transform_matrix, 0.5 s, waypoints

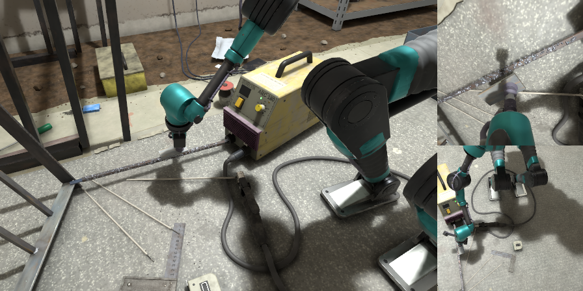R 418 -400 76, 5 -14 -99, -97 24 -9, 0. Camera 520 172 623, -27 -68 -69, -93 38 -1
matrix: -0.253 -0.966 0.054 0.418 -0.959 0.243 -0.144 -0.400 0.126 -0.088 -0.988 0.076; gripper: 0.000

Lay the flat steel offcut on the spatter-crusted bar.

matrix: -0.341 -0.939 0.056 0.421 -0.930 0.328 -0.166 -0.419 0.137 -0.109 -0.985 0.069
